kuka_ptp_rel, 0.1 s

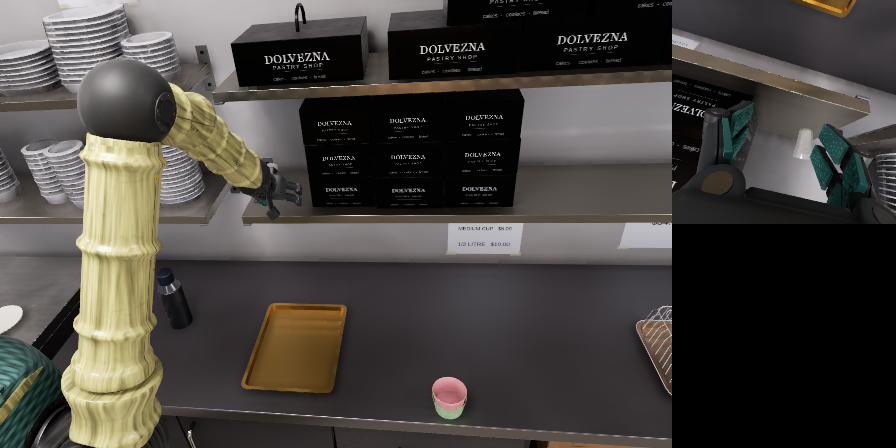R joints 163 10 -4 116 43 3 -53, 802 -316 456, 74 -2 -67, 3 100 0, 84. Torso joints 751. Camera -302 -681 1110, 82 17 -55, 14 -99 -9

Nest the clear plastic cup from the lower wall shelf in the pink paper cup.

PTP_REL {A1 -1.25, A2 -1.90, A3 0.52, A4 -2.21, A5 0.75, A6 -0.95, A7 1.04}
GRIP(82.3)
